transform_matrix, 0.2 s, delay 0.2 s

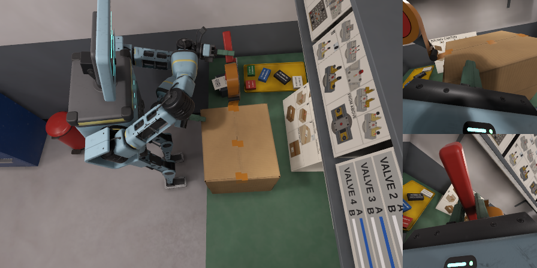R 570 74 1293, 95 -28 -13, -6 -59 80, 22. L 392 -146 1160, 93 -36 -8, -36 -86 -35, 0. Base. Camera 440 -678 2171, -6 41 -91, 98 -15 -13
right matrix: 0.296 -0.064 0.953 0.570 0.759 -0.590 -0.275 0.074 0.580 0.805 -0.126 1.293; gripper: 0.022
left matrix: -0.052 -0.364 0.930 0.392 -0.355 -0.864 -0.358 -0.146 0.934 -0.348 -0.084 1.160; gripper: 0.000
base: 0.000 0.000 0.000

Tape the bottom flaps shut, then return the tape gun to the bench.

right matrix: 0.295 -0.063 0.953 0.571 0.765 -0.582 -0.275 0.097 0.572 0.811 -0.123 1.303; gripper: 0.000
left matrix: -0.040 -0.370 0.928 0.392 -0.363 -0.860 -0.359 -0.146 0.931 -0.351 -0.100 1.156
